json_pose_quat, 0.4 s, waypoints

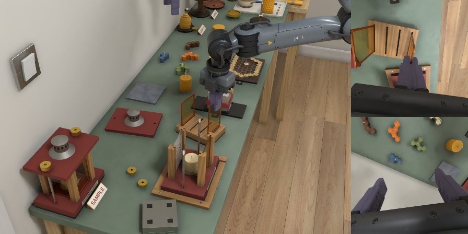R 218 -326 265, 0 0 -100, 0 100 0, 94. L 221 163 134, 0 0 -100, -60 80 0, 2. Base. Camera 639 1112 869, -23 -76 -60, -96 29 0
{"right": {"position": [0.218, -0.326, 0.265], "rotation": [0.000, 0.000, -1.000, 0.000], "gripper": 0.094}, "left": {"position": [0.221, 0.163, 0.134], "rotation": [0.000, 0.316, -0.949, 0.001], "gripper": 0.002}, "base": [0.000, 0.000, 0.000]}

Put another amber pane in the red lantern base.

{"right": {"position": [0.218, -0.326, 0.266]}, "left": {"position": [0.248, 0.220, 0.216], "rotation": [0.000, 0.533, -0.846, 0.003], "gripper": 0.000}}
